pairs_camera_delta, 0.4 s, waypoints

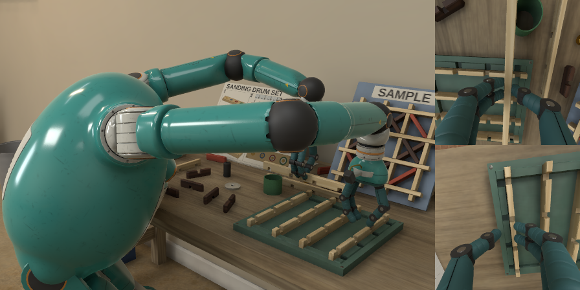R 335 167 1056, -1 96 28, -68 -22 70, 20, tips 0 -19 146, 12 18 147, -12 18 147. L 244 79 1299, -4 96 26, 70 -16 70, 6, tips 0 13 144, 12 -11 146, -12 -10 146. Base. Camera 1320, 0 -96 -28

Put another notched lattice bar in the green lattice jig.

R: position x=-70 y=+4 z=-51 rotation rx=-0.9 ry=+9.8 rz=+3.2 grip=-1 thumb thumb_x=+0 thumb_y=+0 thumb_z=+0 index index_x=+0 index_y=+0 index_z=-1 middle middle_x=+0 middle_y=+0 middle_z=-1 | L: position x=+40 y=+38 z=-93 rotation rx=+1.5 ry=+0.0 rz=-1.7 grip=-6 thumb thumb_x=+0 thumb_y=-22 thumb_z=-11 index index_x=+0 index_y=+20 index_z=-10 middle middle_x=+0 middle_y=+20 middle_z=-10 | base forward=+0 left=-1 turn_left=+0.0
